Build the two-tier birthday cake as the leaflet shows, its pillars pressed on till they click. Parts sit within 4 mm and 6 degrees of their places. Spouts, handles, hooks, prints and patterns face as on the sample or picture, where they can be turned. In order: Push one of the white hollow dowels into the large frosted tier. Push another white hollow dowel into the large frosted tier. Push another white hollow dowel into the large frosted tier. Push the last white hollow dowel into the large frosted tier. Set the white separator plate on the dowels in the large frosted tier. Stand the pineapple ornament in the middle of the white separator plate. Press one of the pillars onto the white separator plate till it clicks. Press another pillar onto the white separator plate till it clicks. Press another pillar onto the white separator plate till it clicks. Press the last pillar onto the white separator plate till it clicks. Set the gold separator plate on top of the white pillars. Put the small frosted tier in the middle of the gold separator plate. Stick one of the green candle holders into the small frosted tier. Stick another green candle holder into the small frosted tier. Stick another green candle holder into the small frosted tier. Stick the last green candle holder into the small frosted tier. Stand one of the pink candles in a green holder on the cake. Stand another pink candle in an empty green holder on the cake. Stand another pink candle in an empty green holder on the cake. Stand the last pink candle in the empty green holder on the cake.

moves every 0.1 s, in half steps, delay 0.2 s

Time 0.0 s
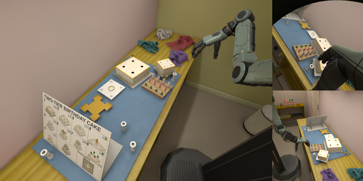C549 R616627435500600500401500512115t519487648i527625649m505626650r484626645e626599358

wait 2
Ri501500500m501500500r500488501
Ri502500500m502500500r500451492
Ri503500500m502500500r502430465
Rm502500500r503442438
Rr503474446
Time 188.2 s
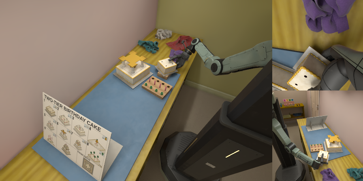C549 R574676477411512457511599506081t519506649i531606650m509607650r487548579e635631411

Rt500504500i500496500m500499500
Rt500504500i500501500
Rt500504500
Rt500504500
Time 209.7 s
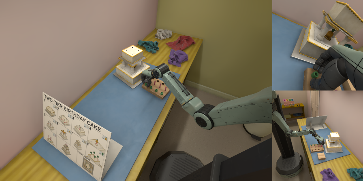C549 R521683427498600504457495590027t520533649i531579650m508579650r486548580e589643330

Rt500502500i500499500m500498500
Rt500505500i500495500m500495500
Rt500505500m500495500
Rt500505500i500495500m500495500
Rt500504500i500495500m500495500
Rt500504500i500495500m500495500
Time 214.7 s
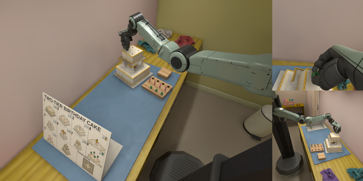C549 R484629465498600504457495590007t520542648i531569650m508568649r486552567e555588371

Ri498493498m500495498
R500508500
hold
hold
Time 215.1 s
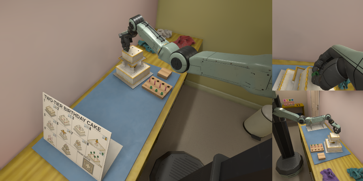C549 R484631466498600504457495590007t520542648i531569650m508568649r486552567e555588371

R500504500t501509497i499495498m500496498
Rt500503499i500498499m500499499
R500502500t500499500i500501500m500501500
R502500499
Rt500499500i500501500m500501500
R500496500t500499500i500501500m500501500
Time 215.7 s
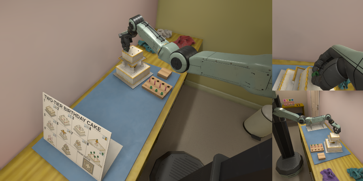C549 R484631466498600504457495590010t519541648i531571650m508570650r486552567e555588371

R500482500t500497500i500503500m500503500
R500470500t500493500i500507500m500509500r500498504
R503470497t500493500i500507500r500498506
R506476493t500496500r500499506
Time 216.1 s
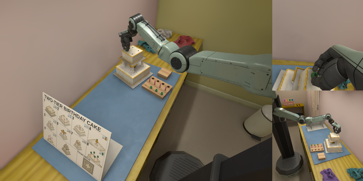C549 R484629466498600504457495590015t519539648i531573650m508572650r486552567e555588371

R516478486503502503500r500499507
R525476476506504504500r500499506
R533480467505504507500r500498505
R537484461505502507500
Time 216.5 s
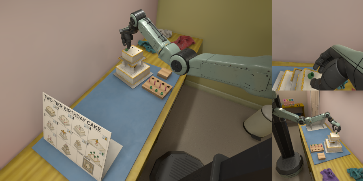C549 R486623463497600506458493590027t519533648i531579650m508579650r486550576e556591370

R544490458504502505500
R547496455504502505500
R555512446504502505500
R561526435503504503500
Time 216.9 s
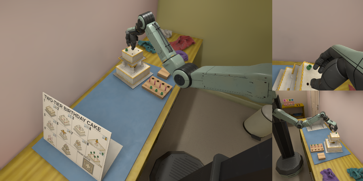C549 R495620455492599511460487591027t519533648i531579650m508579650r486548579e561606364

R564544432501502502500
R563558434500500500500
R558570438
R551580443
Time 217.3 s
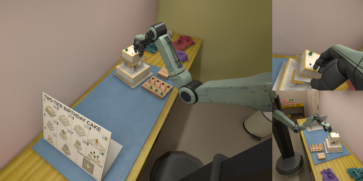C549 R508627441489598514462483591027t519533648i531579650m508579650r486548579e571623353

R545586447497500497500
R542590453494498496500
R538592458493498494500
R534594464493498494500
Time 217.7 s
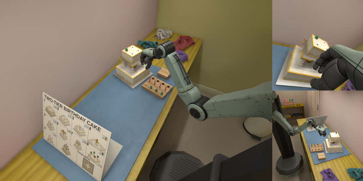C549 R519644429490599513462484591027t519533648i531579650m508579650r486548579e582637339

R531596467493496494500
R528594473493496492500
R522576484493496494500
R516558490494498496500
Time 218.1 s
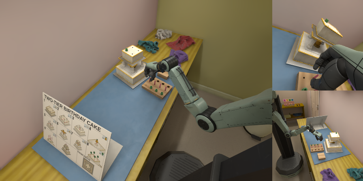C549 R527665421494600508459490591027t519533648i531579650m508579650r486548579e592645327

R511538494497498497500
R508522497
R504508499499500498500
hold
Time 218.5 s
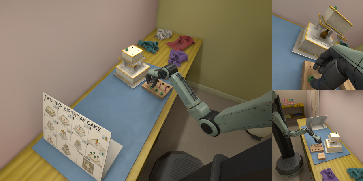C549 R530677419497600505457495590027t519533648i531579650m508579650r486548579e595647323

hold
hold
R500508500
R500518500
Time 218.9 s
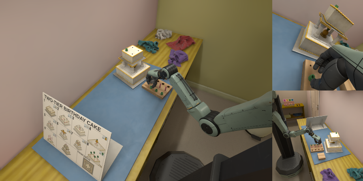C549 R530678419498600504457495590027t519533648i531579650m508579650r486548579e595647323

R502522499
R502522499
R500516500
R500512500
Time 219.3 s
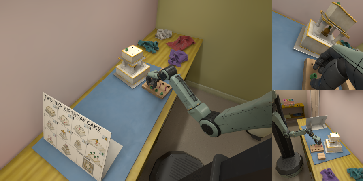C549 R531681419498600504457495590027t519533648i531579650m508579650r486548579e596647323

hold
hold
hold
hold
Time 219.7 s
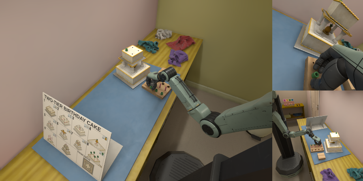C549 R530683419498600504457495590027t519533648i531579650m508579650r486548579e596647322

Rt500501500i500498500m500499500
Rt500504500i500495500m500496500
Ri500495500m500496500
Rt500504500i500495500m500495500
Rt500503500i500495500m500495500
Rt500503500i500495500m500495500
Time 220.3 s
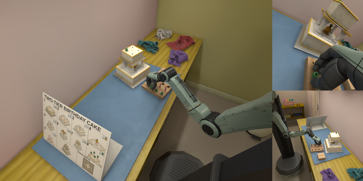C549 R530683419498600504457495590019t519537648i531575650m508576650r486548579e596647322

Rt500503500i500494500m500495500
Rt500503500i500494500m500495500
Rt500499500i500496500m500498500
Rt500504499i499498499m500499499
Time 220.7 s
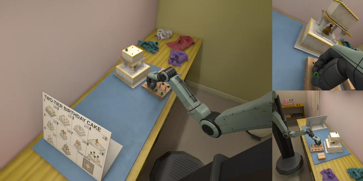C549 R530683419498600504457495590010t520540649i531569650m508570650r486548579e596647322

Rt501510497i499497498m500497498r500501497
Rt501514496i499496498m500496498r500500496
R500498500i499495498
R500482500i498493498m500494498r500500497
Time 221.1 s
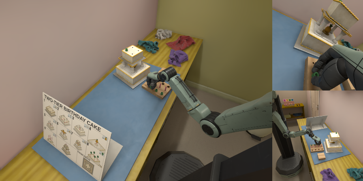C549 R530683419498600504457495590008t520541648i531567650m508569650r486549578e596647322

R500464500r500500497
R500452500m500494497r500501497
R499440503r500501497
R495422508
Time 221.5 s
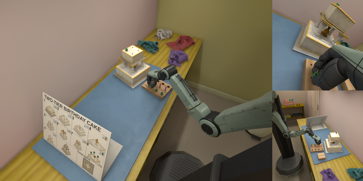C549 R530678419498600505457495590008t519541648i531567650m508569650r486548573e596647323

R491408516r500501497
R486406524
R480406533r500501497
R476408539
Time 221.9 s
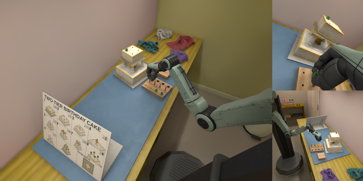C549 R529660421498600505457495590007t519541648i530567650m508569649r486550570e592644329

R472412546
R468418552
R464424558
R461430563
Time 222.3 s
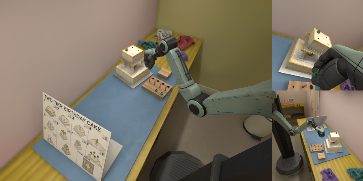C549 R523641431498600504457495590007t519541648i530567650m508569649r486551568e582635343

R459436568
R455444574
R454454577
R454466577
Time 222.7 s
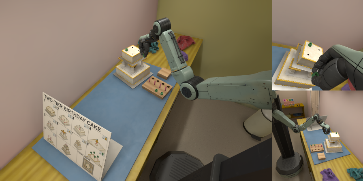C549 R514626445499600504457496590007t519541648i530567650m508569649r486551568e573621357

R453476575
R459488568
R464498558
R468506552
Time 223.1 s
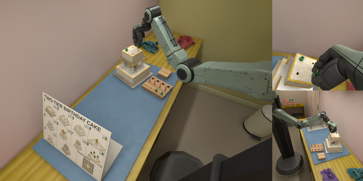C549 R504619462499600503457497590007t519541648i530567650m508569649r486551568e565603369

R471510549
R475516543
R483518530
R489514517
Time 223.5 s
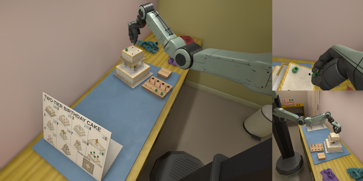C549 R497620473499600503457497590007t519541648i530567650m508569649r486551568e561587376

R496510506
R498504501
hold
hold
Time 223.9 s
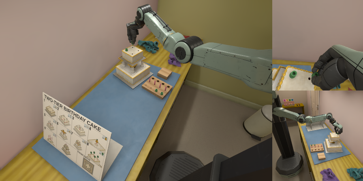C549 R495622476498600504457496590007t519541648i530567650m508569649r486551568e560580378

R499510503
R498518505499500503500
R499518503
R501516502
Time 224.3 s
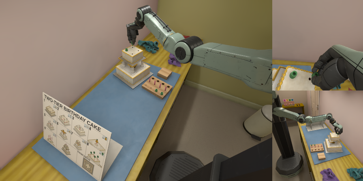C549 R495624477498600504457495590007t519541648i530567650m508569649r486551568e560580378

R502516499
R502516499
R500518500
R500522500
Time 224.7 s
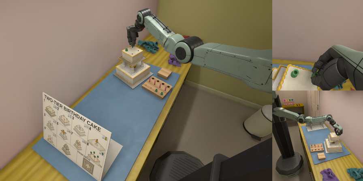C549 R495627477497600504457496590007t519541648i530567650m508569649r486551568e560581378

R500520500
R501516502
R501510502
hold
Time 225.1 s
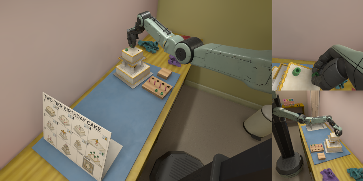C549 R495631477497600504457495590007t519541648i530567650m508568649r486551568e560581378

hold
R500504500t501506499i500497499m500498499r500501500
R500502500t500501500i500499500m500499500r500501500
Rt500499500i500501500m500501500r500499500
R500500500r500499500
R500498500t500499500i499501500m500501500
